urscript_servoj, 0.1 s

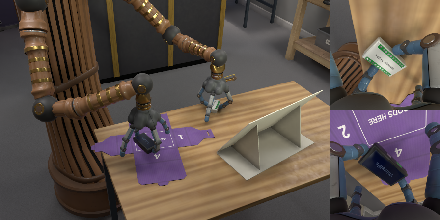R joints 50 35 -73 106 36 -112 52, 627 -216 85, 1 -1 -100, 96 -29 2, 104, tips 0 -62 179, 115 0 177, 0 62 178, -115 0 177. L joints 48 40 -72 88 38 -100 -139, 690 275 11, -1 1 -100, 97 25 -1, 51, tips 0 35 166, 145 0 158, 0 -35 166, -145 0 158. Torso joints 400. Base. Camera 1301 -1022 1010, -47 66 -59, 82 58 0
servoj([0.8715, 0.6153, -1.2654, 1.8507, 0.6244, -1.9628, 0.9038]) # right
rq_move(119) # right
set_thumb([0.000, -0.062, 0.179]) # right
set_index([0.115, 0.000, 0.177]) # right
set_middle([0.000, 0.062, 0.178]) # right
set_ring([-0.115, 0.000, 0.177]) # right
servoj([0.8374, 0.6899, -1.2537, 1.5281, 0.6564, -1.7417, -2.4291]) # left
rq_move(188) # left
set_thumb([0.000, 0.035, 0.166]) # left
set_index([0.145, 0.000, 0.158]) # left
set_middle([0.000, -0.035, 0.166]) # left
set_ring([-0.145, 0.000, 0.158]) # left
set_torso([0.400])
set_base([0.000, 0.000, 0.0000])

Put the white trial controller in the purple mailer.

servoj([0.9002, 0.6108, -1.3750, 1.9342, 0.6531, -1.9751, 1.2755]) # right
rq_move(139) # right
set_thumb([0.000, -0.046, 0.175]) # right
set_index([0.116, 0.000, 0.177]) # right
set_middle([0.000, 0.039, 0.173]) # right
set_ring([-0.116, 0.000, 0.177]) # right
servoj([0.8377, 0.6894, -1.2542, 1.5277, 0.6552, -1.7402, -2.4292]) # left
rq_move(212) # left
set_thumb([0.000, 0.017, 0.159]) # left
set_index([0.137, 0.000, 0.164]) # left
set_middle([0.000, -0.008, 0.153]) # left
set_ring([-0.137, 0.000, 0.164]) # left
set_torso([0.401])
set_base([0.000, 0.000, 0.0002])
